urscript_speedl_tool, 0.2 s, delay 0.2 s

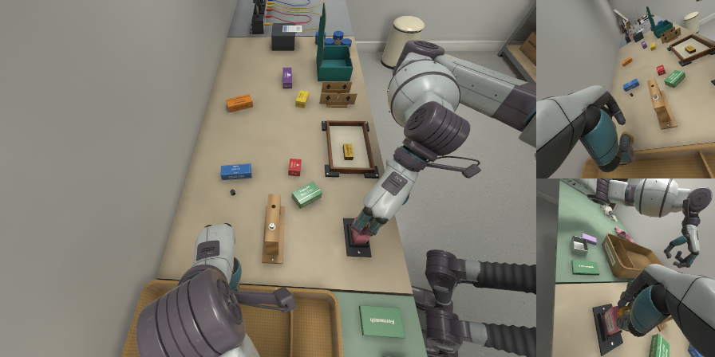R 221 588 261, -8 100 -1, -72 -6 -69, 16, tips 22 37 154, 34 71 155, 10 76 154. L -98 520 141, 0 100 0, 26 0 -97, 12, tips 24 -35 133, 26 -80 135, 9 -55 93. Base. Camera 696, -3 83 56, 100 4 0

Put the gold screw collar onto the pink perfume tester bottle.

speedl(in_tool([-0.002, 0.001, 0.005, 0.00, 0.00, 0.00]), a=5) # right
rq_move(253) # right
set_thumb([0.000, 0.000, 0.000]) # right
set_index([0.000, 0.000, 0.000]) # right
set_middle([0.000, 0.000, 0.000]) # right
speedl(in_tool([0.000, 0.000, 0.000, 0.00, 0.00, 0.00]), a=5) # left
rq_move(231) # left
set_thumb([0.000, 0.000, 0.000]) # left
set_index([0.000, 0.000, 0.000]) # left
set_middle([0.000, 0.000, 0.000]) # left
set_base([0.000, 0.000, 0.00])
